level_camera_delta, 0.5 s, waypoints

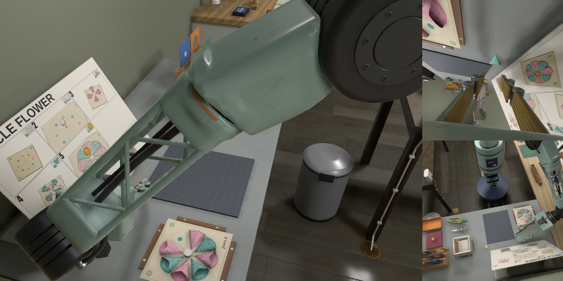R -190 599 578, 7 55 83, -100 0 8, 50. Camera 666, 0 62 78, 100 -1 0

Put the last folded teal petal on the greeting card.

R500537506500497500500
